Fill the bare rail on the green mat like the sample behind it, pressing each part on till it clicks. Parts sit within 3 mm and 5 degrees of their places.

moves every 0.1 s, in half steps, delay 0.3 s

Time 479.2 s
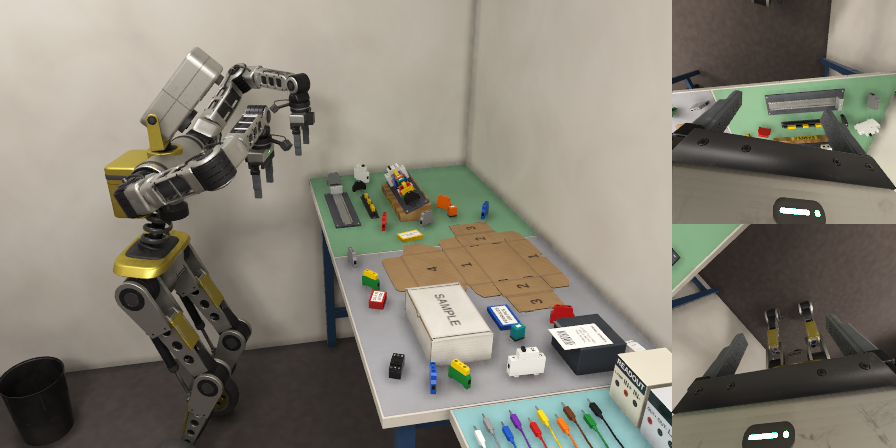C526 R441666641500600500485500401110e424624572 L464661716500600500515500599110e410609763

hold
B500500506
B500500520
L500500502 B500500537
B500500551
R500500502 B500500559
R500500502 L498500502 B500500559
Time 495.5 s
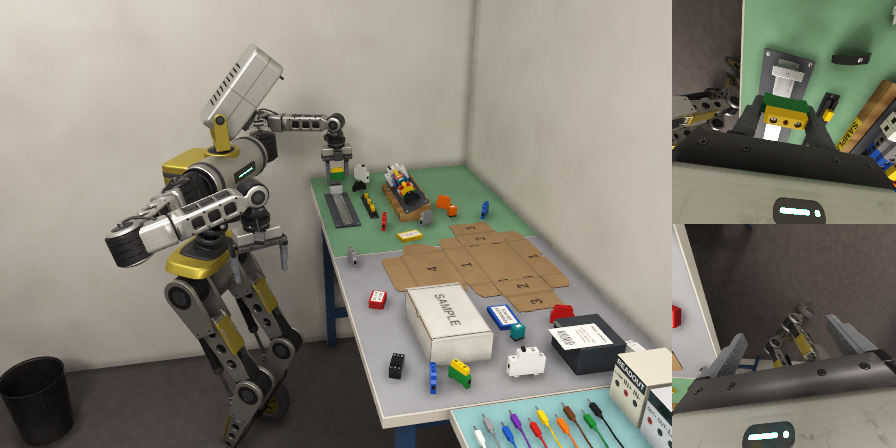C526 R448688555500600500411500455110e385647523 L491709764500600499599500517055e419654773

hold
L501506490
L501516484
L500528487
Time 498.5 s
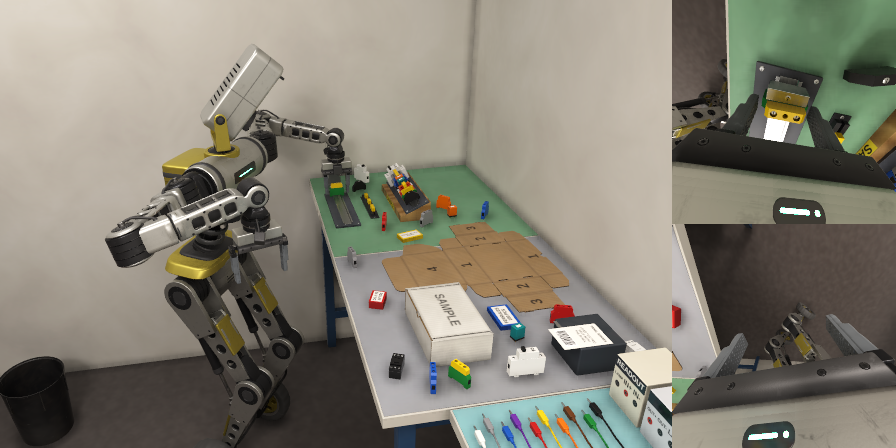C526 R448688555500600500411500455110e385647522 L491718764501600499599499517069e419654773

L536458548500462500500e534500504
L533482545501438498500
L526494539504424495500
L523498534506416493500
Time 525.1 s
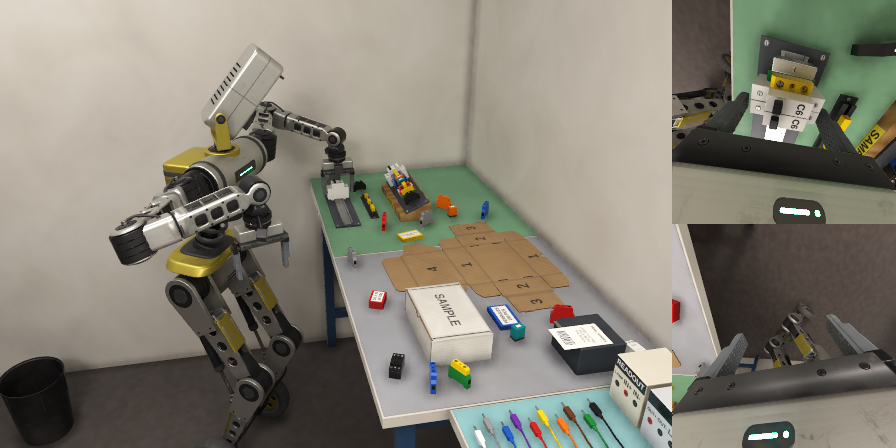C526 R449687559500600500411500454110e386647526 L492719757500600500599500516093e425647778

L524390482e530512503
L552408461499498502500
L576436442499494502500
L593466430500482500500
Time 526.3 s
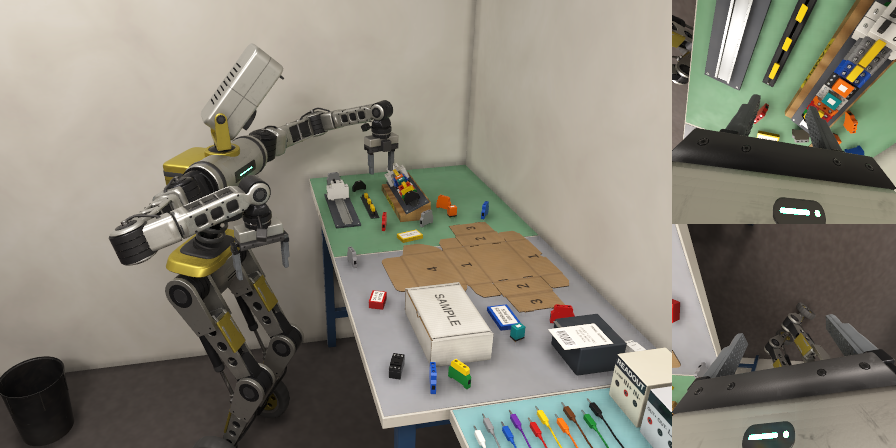C526 R449687559500600500411500454110e386647526 L537688724499600500589501546064e479654762

L600508426501472498500
L589532435501480498500
L573560447
L545576470501498496500
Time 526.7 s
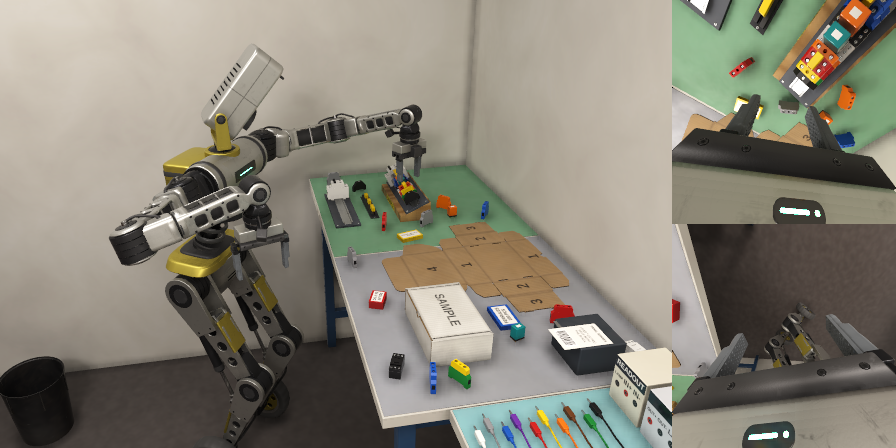C526 R449687559500600500411500454110e386647526 L559689708499600500579501561064e498654740

L519572491
L506542502
L501512502
hold
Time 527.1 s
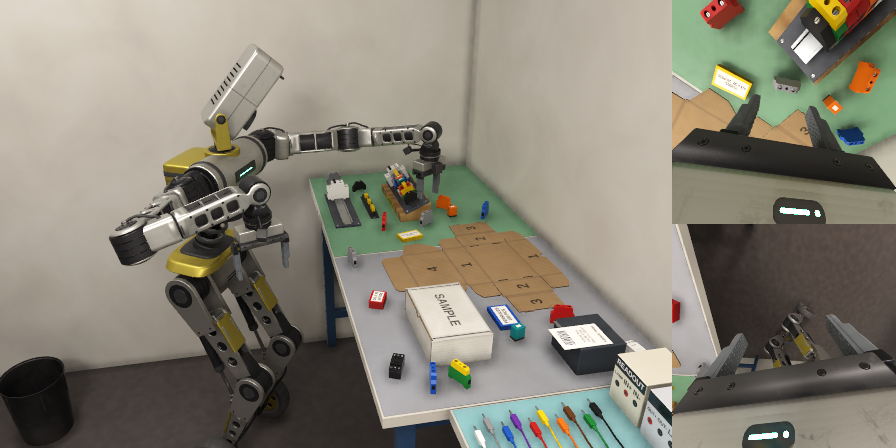C526 R449687559500600500411500454110e386647526 L569703700499600500576500565064e503658726

hold
L502528501500498500504
L504556501
L504570501500498500500e499524496
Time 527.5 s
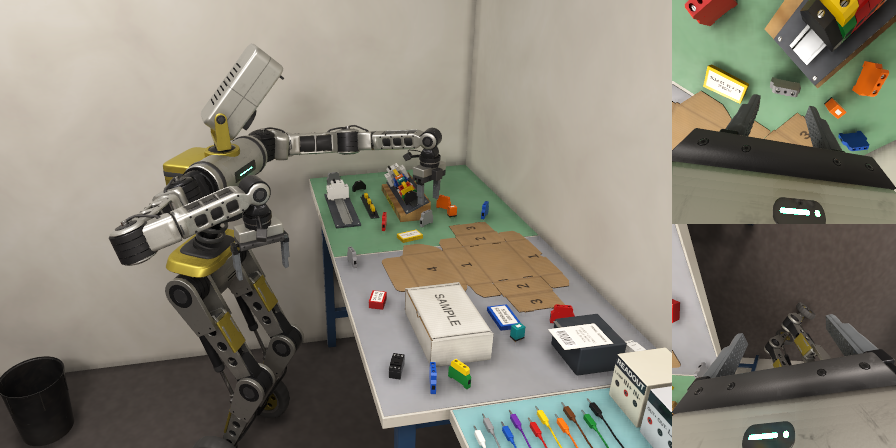C526 R448687559500600500411500454110e386647526 L570705701500600500576500564064e503659727

L502572501e497524497
L500564500e497526495
L499550502e497520497
L500526500
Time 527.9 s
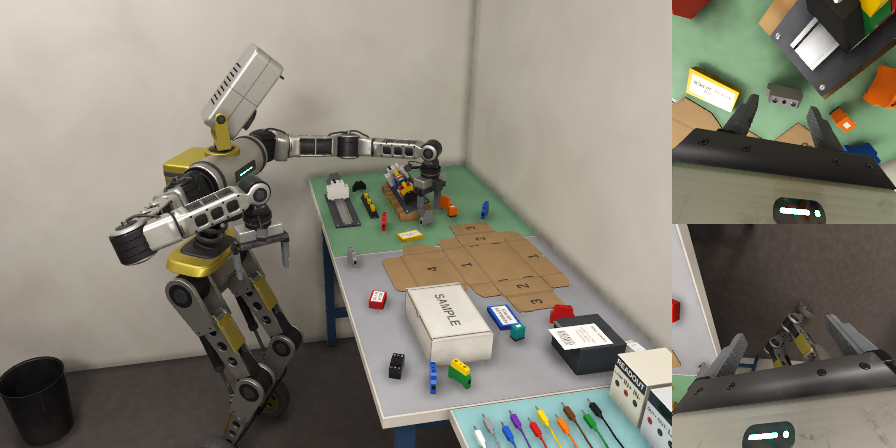C526 R449687559500600500411500454110e386647526 L570719701500600500575500566068e503664726

hold
hold
L500500500500498500460
L499500502500498500460
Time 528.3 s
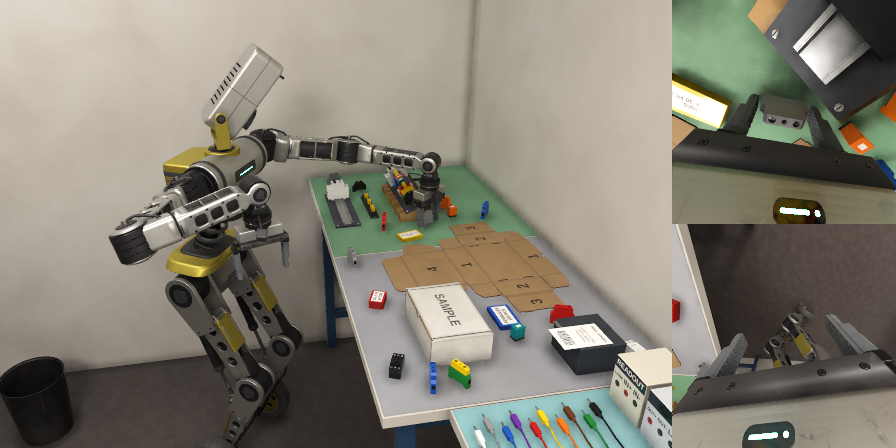C526 R449687559500600500411500454110e386647526 L570726701500600500575500566068e502667725

L499500502500500500460
L500500500500500500490
L500500500500500500490
L500500500500500500490
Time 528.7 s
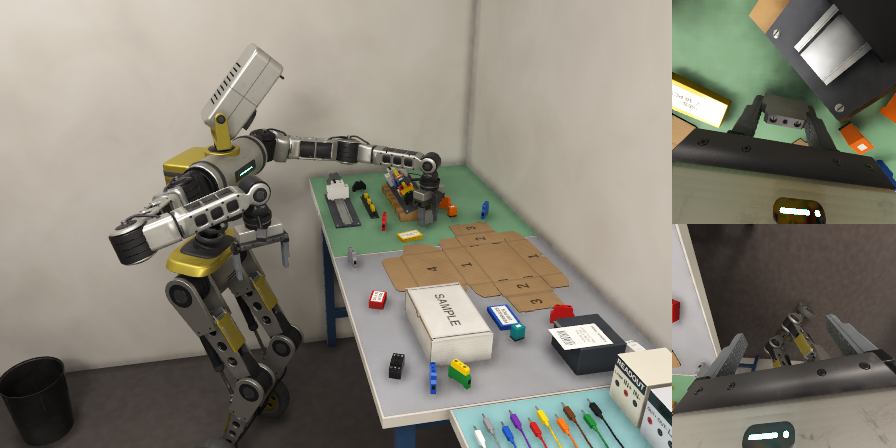C526 R448687559500600500411500454110e386647526 L570726701500600500575500566055e502667725

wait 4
L500460500
L500420500
L500392500
L498386501
L476398516
L452418533500502500500
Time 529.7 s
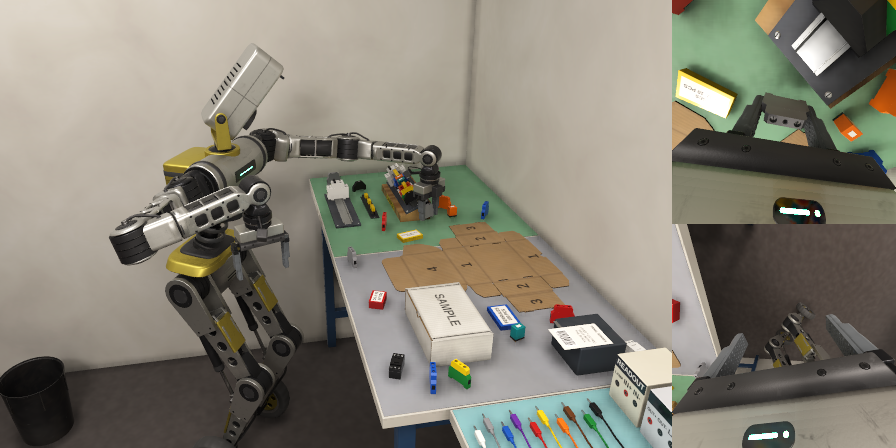C526 R448687559500600500411500454110e386647526 L570714701500600500575500566055e503661727

L427452553500512500500e458490596
L409480564499524502500e439498611
L399496570499528502500
L397500571499526502500
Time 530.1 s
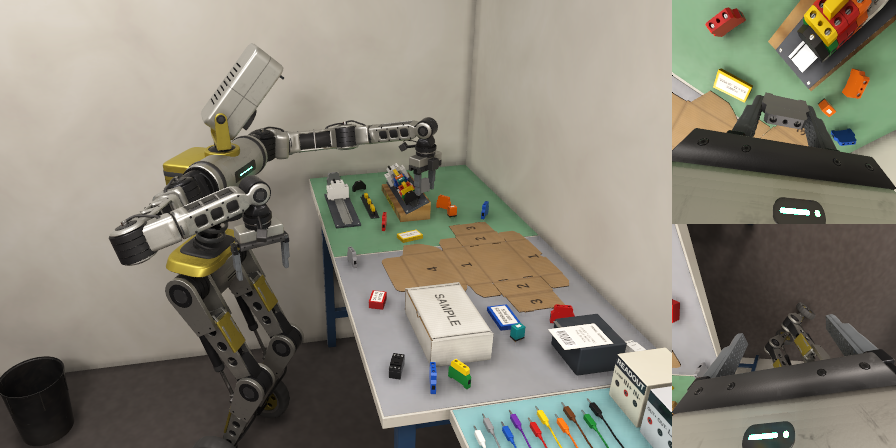C526 R449687559500600500411500454110e386647526 L563693706501600500576499565055e498655740

L397502571499524502500
L399502570499522502500
L399502570499522502500
L399502572499522502500
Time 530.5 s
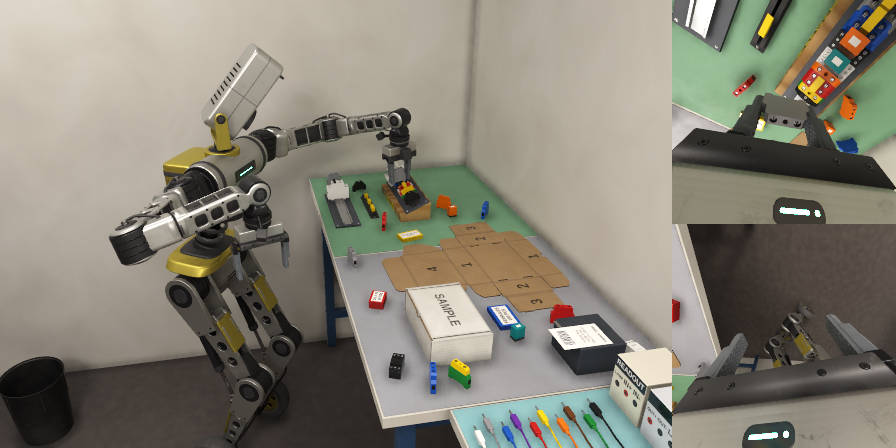C526 R449687559500600500411500454110e386647526 L541692721501600500587499549055e479655762

L399502572499528502500
L399504570499532502500e377476540
L400512568499526502500
L407524564499516502500
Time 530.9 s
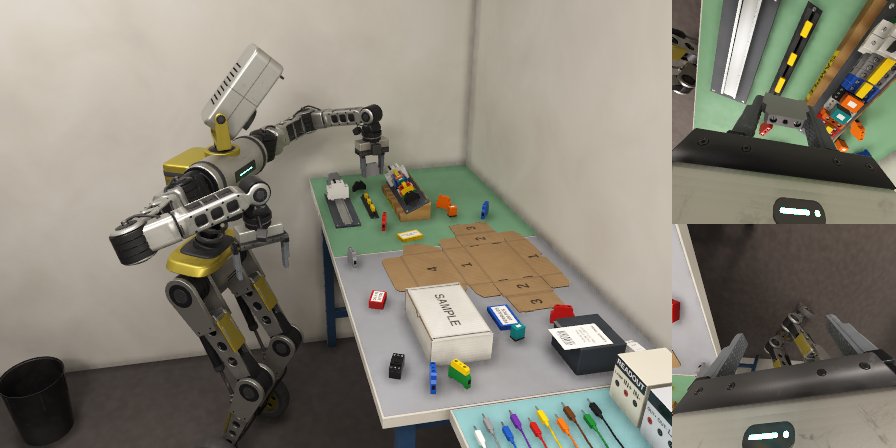C526 R449687559500600500411500454110e386647526 L518692736501600500594499533055e454649775

L431538548
L460546528
L484532512502500501500
L494510505
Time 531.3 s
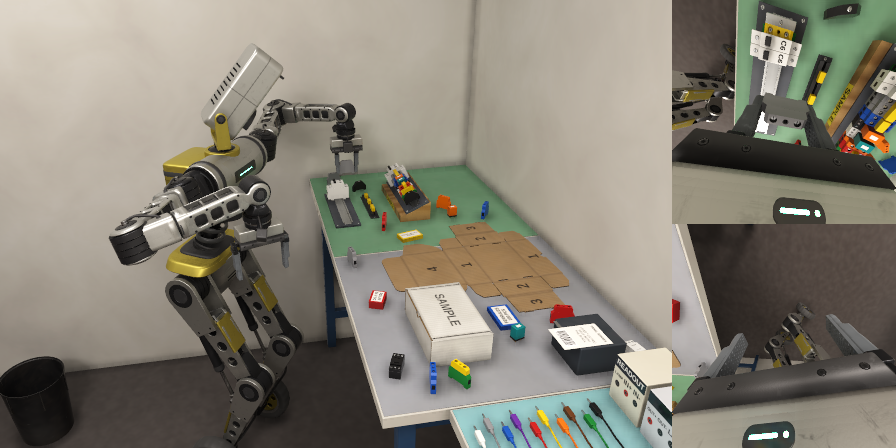C526 R448687559500600500411500454110e386647526 L499695748501600500598499517055e433646778

hold
hold
L500520500
L500540500
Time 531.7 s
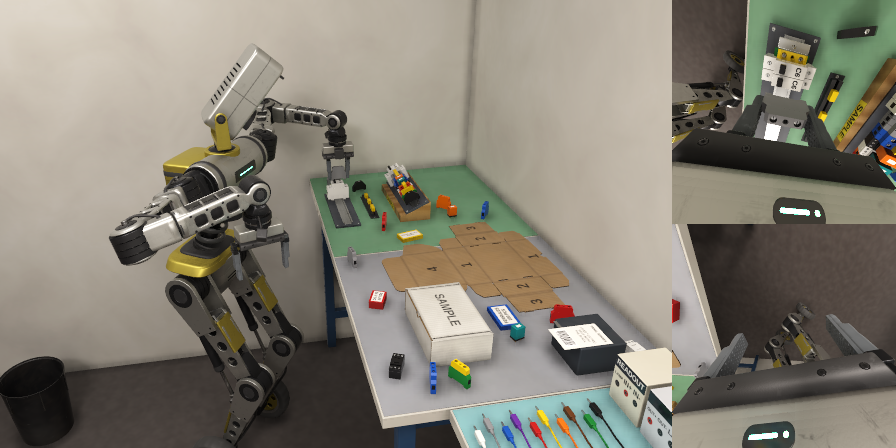C526 R449687559500600500411500454110e386647526 L493702752500600500599500517055e426644778

L500550500e504506501
L499552502
L501552502
L499550502
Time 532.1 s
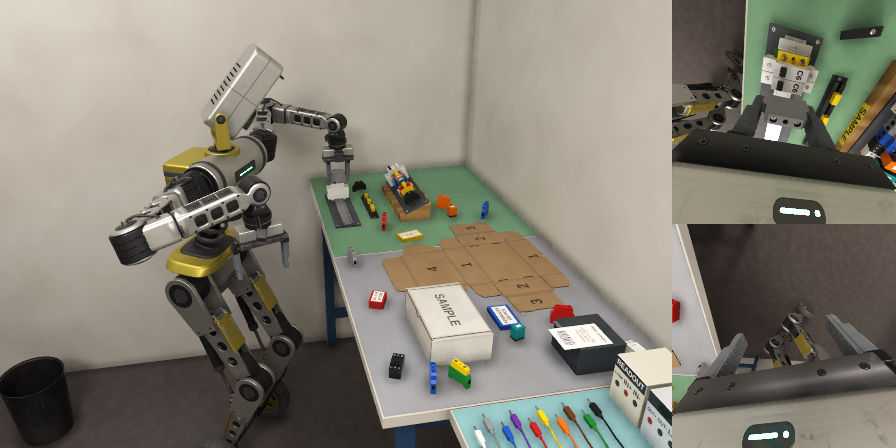C526 R448687559500600500411500454110e386647526 L493706752500600500599500517055e426644778

L499544502
L499538502
L500530500
L500524500
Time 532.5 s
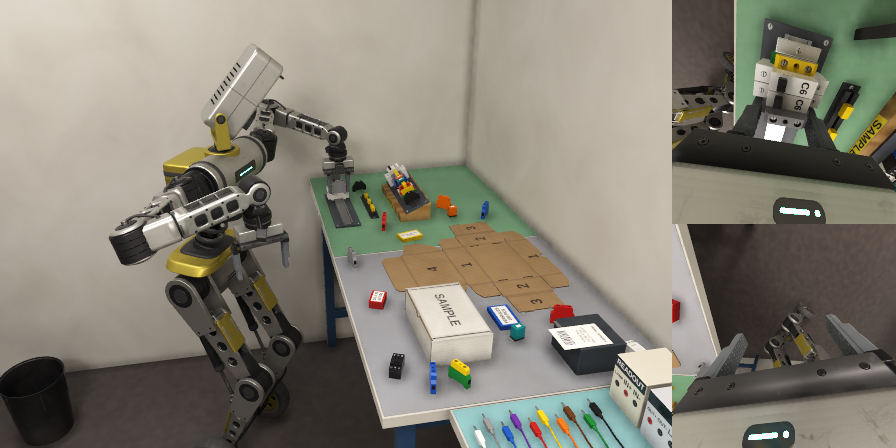C526 R449687559500600500411500454110e386647526 L493719752500600500599500517055e428645778

L500524500
L500530500
L501530502
hold
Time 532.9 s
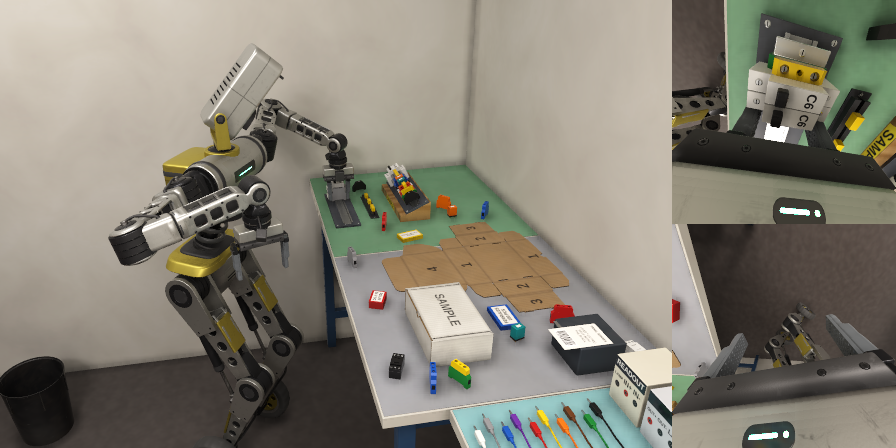C526 R448687558500600500411500454110e386647526 L493723752501600501599499517055e430645778

hold
hold
L499514502
L500500500e494506500
L500496500
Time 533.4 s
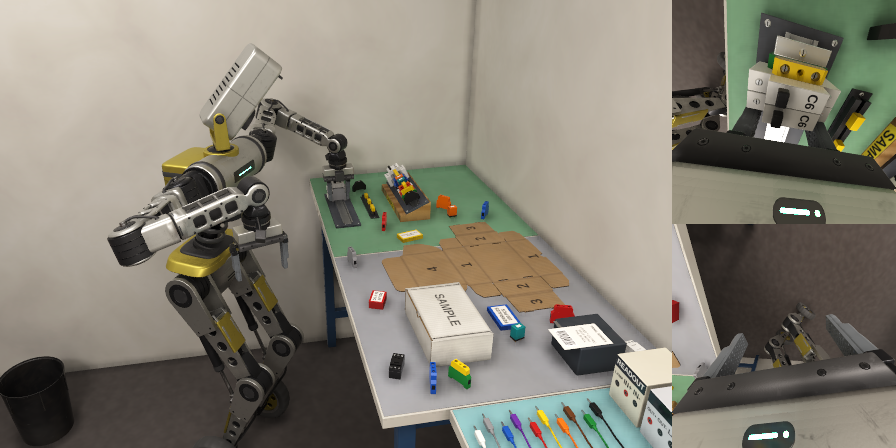C526 R448688558500600500411500454110e386647526 L493723752500600501599500517055e430645778

hold
hold
hold
L502496501500502500514
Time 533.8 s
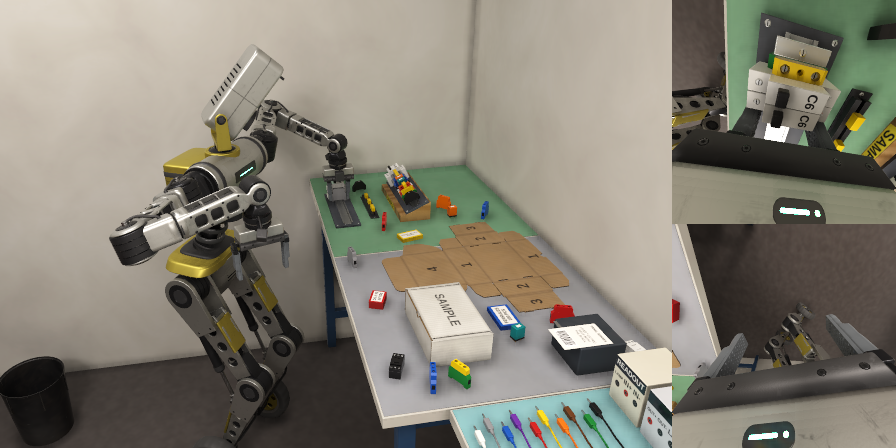C526 R449687559500600500411500454110e386648526 L493723752500600500599500517055e429646778

hold
hold
hold
L498494499
L499464502504500501500
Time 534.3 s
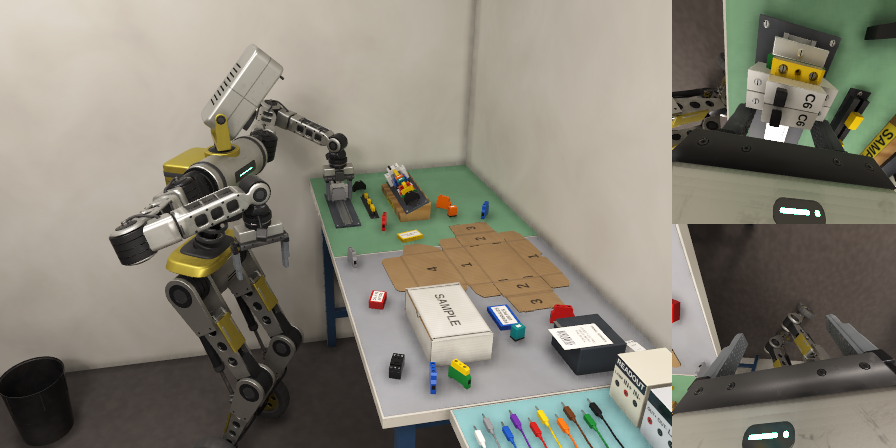C526 R449687559500600500411500454110e386647526 L493723752500600501599499516069e429645778

L499430502510500501495
L500406506513500500500
L499398516513498500500e487502500
L496424555512496502500e475502501
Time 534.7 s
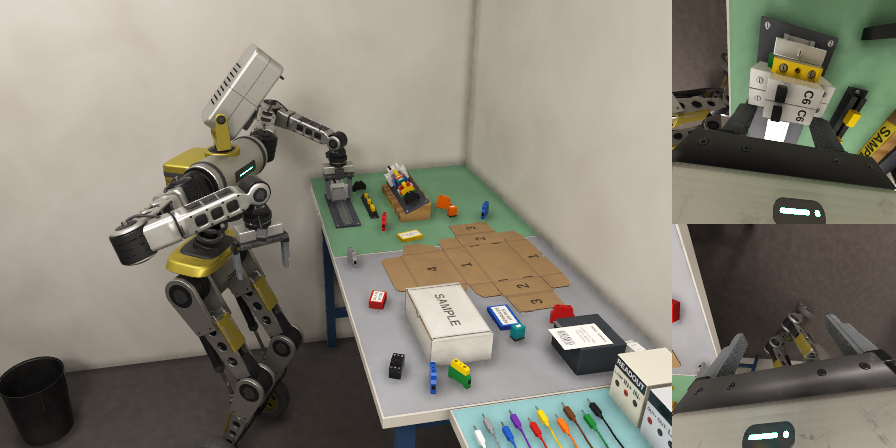C526 R449687559500600500411500454110e386647526 L493719753500600502599500516069e429645778

L494458596512494502500e468492496
L492482615510490501500e464488495
L490496616508486500500e472494496
L490510614506486502500e484496497
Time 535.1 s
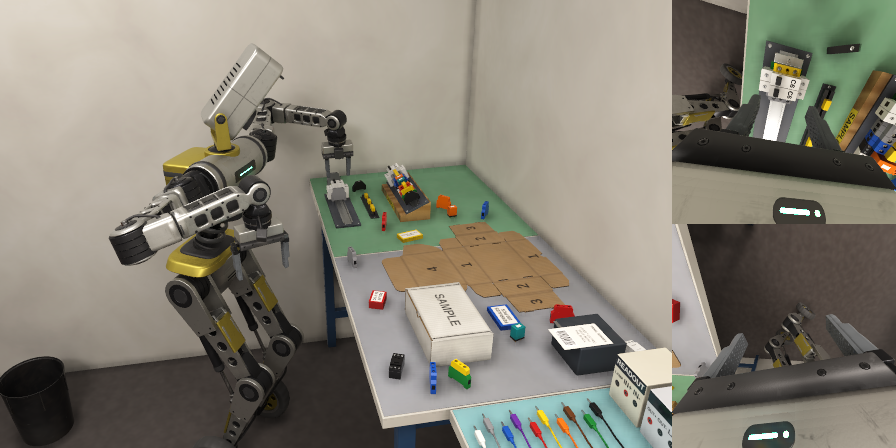C526 R449687559500600500411500454110e386647526 L492699761500599512598498518064e423644777

L492522608502488501500e490502499
L493536579
L496544547
L500530521
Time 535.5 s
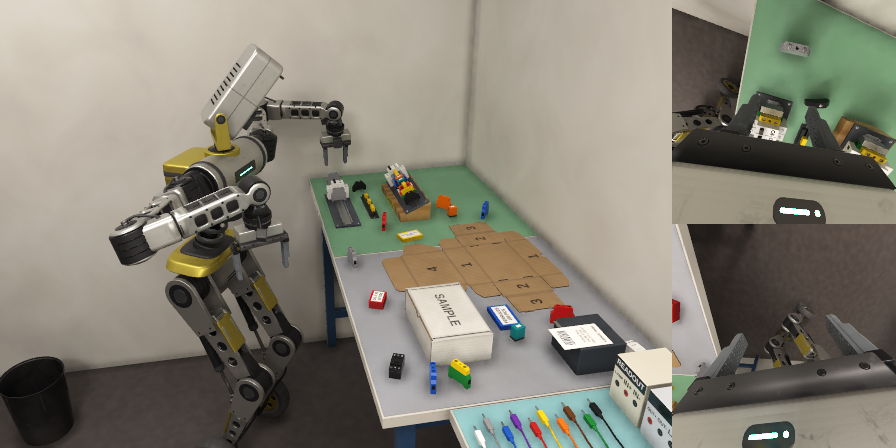C526 R448687559500600500411500454110e386647526 L490699786497599517596498527064e419643777

hold
hold
hold
hold
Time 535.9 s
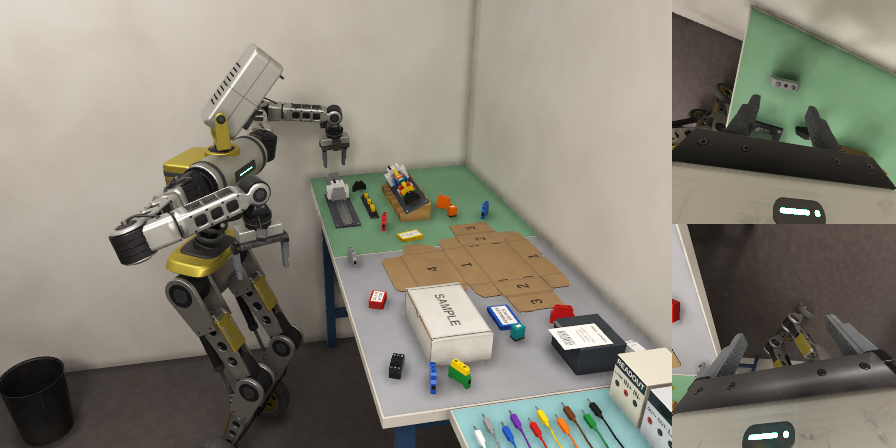C526 R449687559500600500411500454110e386647526 L489706796497599516596498529064e419644777

hold
L496524513
L494548527502498501500
L497564522
L500572508
